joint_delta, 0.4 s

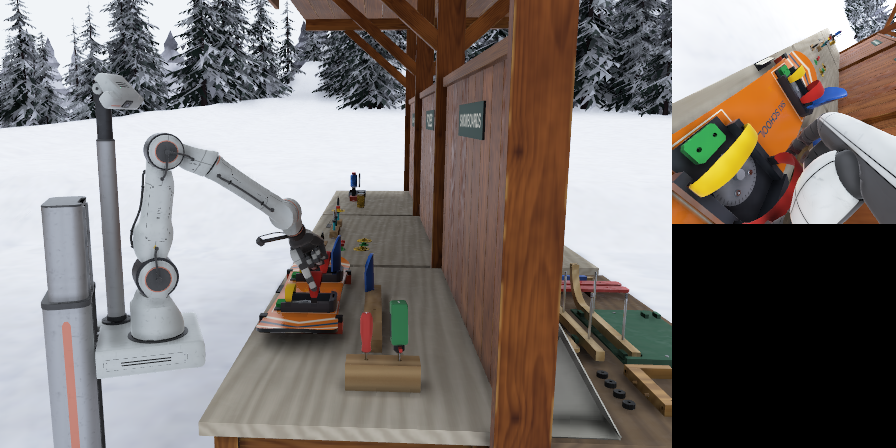R joints -7 0 124 41 34 -118, 575 140 140, 35 -16 -92, 34 94 -4, 72, tips 21 4 177, 21 129 178, 9 64 90, -15 61 80, -31 60 72. Torso joints 451. Base. Camera 46 -1780 677, 30 94 -17, 95 -30 0

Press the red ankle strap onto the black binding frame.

R500501502506498494485t502544496i503453495m500500499r500500500l501500500 B500500500
